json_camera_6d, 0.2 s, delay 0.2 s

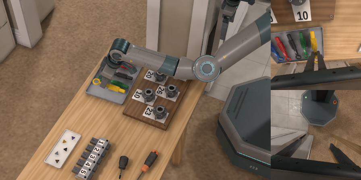R 457 -308 2249, 0 62 78, -43 71 -56, 128. L -136 -29 1952, -29 49 82, -35 74 -57, 12. Camera 2353, 0 -62 -78
{"right": {"position": [0.457, -0.308, 2.249], "rotation": [0.904, 0.334, -0.266, -0.427, 0.709, -0.561], "gripper": 0.128}, "left": {"position": [-0.136, -0.029, 1.952], "rotation": [0.887, 0.459, 0.042, -0.355, 0.738, -0.574], "gripper": 0.012}}

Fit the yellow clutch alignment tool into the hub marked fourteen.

{"right": {"position": [0.457, -0.308, 2.249], "rotation": [0.904, 0.335, -0.265, -0.428, 0.709, -0.561], "gripper": 0.128}, "left": {"position": [-0.074, -0.080, 1.908], "rotation": [0.744, 0.605, 0.282, -0.415, 0.750, -0.515], "gripper": 0.000}}
